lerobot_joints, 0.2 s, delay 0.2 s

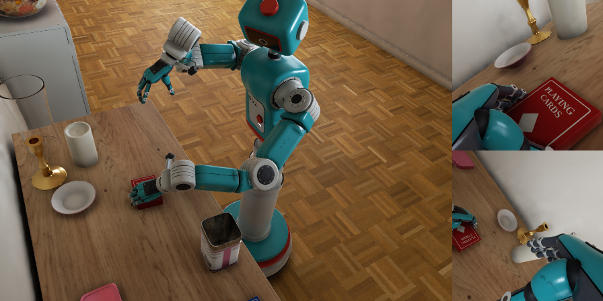R joints 108 -1 -46 71 44 -116 49, 415 15 242, 0 0 -100, 100 0 0, 63, tips 10 -8 81, 14 69 82, 3 70 83, -8 70 80, -19 69 68. L joints 62 25 -32 68 59 -63 14, 500 106 13, -2 -44 -90, -98 17 -6, 63, tips 11 10 80, 14 -63 83, 3 -62 83, -8 -62 80, -18 -68 68. Torso joints 241. Camera 646 708 763, -39 -60 -70, -87 48 7
{"right_j1.pos": 107.6, "right_j2.pos": -1.0, "right_j3.pos": -45.9, "right_j4.pos": 71.0, "right_j5.pos": 44.3, "right_j6.pos": -115.8, "right_j7.pos": 49.4, "right_grip.pos": 100, "right_thumb_x.pos": 9.8, "right_thumb_y.pos": -7.6, "right_thumb_z.pos": 81.3, "right_index_x.pos": 13.9, "right_index_y.pos": 69.4, "right_index_z.pos": 82.1, "right_middle_x.pos": 2.6, "right_middle_y.pos": 69.8, "right_middle_z.pos": 82.7, "right_ring_x.pos": -8.3, "right_ring_y.pos": 70.1, "right_ring_z.pos": 80.3, "right_little_x.pos": -18.6, "right_little_y.pos": 68.6, "right_little_z.pos": 67.6, "left_j1.pos": 61.8, "left_j2.pos": 25.3, "left_j3.pos": -32.1, "left_j4.pos": 67.9, "left_j5.pos": 59.1, "left_j6.pos": -63.0, "left_j7.pos": 14.2, "left_grip.pos": 99, "left_thumb_x.pos": 11.4, "left_thumb_y.pos": 10.3, "left_thumb_z.pos": 80.1, "left_index_x.pos": 14.1, "left_index_y.pos": -62.5, "left_index_z.pos": 82.7, "left_middle_x.pos": 2.5, "left_middle_y.pos": -62.3, "left_middle_z.pos": 82.8, "left_ring_x.pos": -7.9, "left_ring_y.pos": -62.2, "left_ring_z.pos": 80.0, "left_little_x.pos": -18.0, "left_little_y.pos": -67.9, "left_little_z.pos": 67.9, "t1.pos": 240.7}

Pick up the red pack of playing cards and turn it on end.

{"right_j1.pos": 107.6, "right_j2.pos": -0.9, "right_j3.pos": -45.9, "right_j4.pos": 71.0, "right_j5.pos": 44.3, "right_j6.pos": -115.8, "right_j7.pos": 49.4, "right_grip.pos": 100, "right_thumb_x.pos": 9.8, "right_thumb_y.pos": -7.6, "right_thumb_z.pos": 81.3, "right_index_x.pos": 13.9, "right_index_y.pos": 69.4, "right_index_z.pos": 82.1, "right_middle_x.pos": 2.6, "right_middle_y.pos": 69.8, "right_middle_z.pos": 82.7, "right_ring_x.pos": -8.3, "right_ring_y.pos": 70.0, "right_ring_z.pos": 80.3, "right_little_x.pos": -18.6, "right_little_y.pos": 68.6, "right_little_z.pos": 67.6, "left_j1.pos": 62.4, "left_j2.pos": 25.4, "left_j3.pos": -32.1, "left_j4.pos": 68.6, "left_j5.pos": 59.0, "left_j6.pos": -63.8, "left_j7.pos": 15.0, "left_grip.pos": 73, "left_thumb_x.pos": 8.3, "left_thumb_y.pos": -1.0, "left_thumb_z.pos": 81.5, "left_index_x.pos": 13.1, "left_index_y.pos": -47.6, "left_index_z.pos": 82.7, "left_middle_x.pos": 2.5, "left_middle_y.pos": -54.0, "left_middle_z.pos": 82.2, "left_ring_x.pos": -7.9, "left_ring_y.pos": -58.8, "left_ring_z.pos": 80.1, "left_little_x.pos": -18.9, "left_little_y.pos": -68.8, "left_little_z.pos": 67.9, "t1.pos": 240.6}
